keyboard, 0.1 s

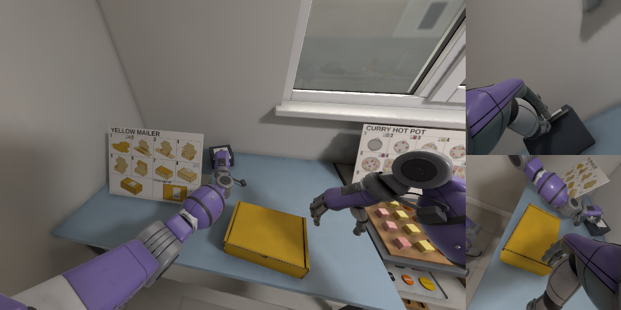R 275 399 218, 16 98 -14, -87 21 45, 73, tips 15 3 124, 21 91 126, 4 91 125, -12 92 122. L -45 482 606, -9 62 78, 8 78 -62, 1, tips 15 -42 123, 23 -58 125, 6 -58 125, -10 -41 63. Base. Camera 1343, 0 60 80, 100 0 0

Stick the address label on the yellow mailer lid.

L> r7 s4 x1 index 0 1 0
